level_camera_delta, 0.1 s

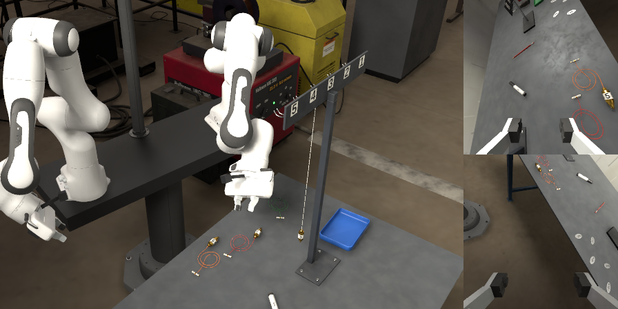R -511 1095 1156, 71 70 -2, 32 -35 -88, 80. L 45 1064 1236, -22 65 -73, -60 50 63, 46. Camera 1259, 0 57 82, 100 -1 0

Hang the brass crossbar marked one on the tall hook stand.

R500500500 L483553497510490524500
